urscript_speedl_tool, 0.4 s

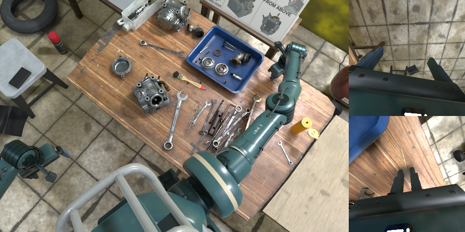R 467 1085 548, 0 100 0, 85 0 53, 16. L -407 934 131, 0 100 0, -80 0 -60, 110. Base. Camera 1098, 1 95 31, 100 -2 0

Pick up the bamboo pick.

speedl(in_tool([0.000, 0.000, 0.000, 0.00, 0.00, 0.00]), a=5) # right
rq_move(254) # right
speedl(in_tool([0.000, 0.000, 0.000, 0.00, 0.00, 0.00]), a=5) # left
rq_move(0) # left
set_base([0.000, 0.000, 0.000])
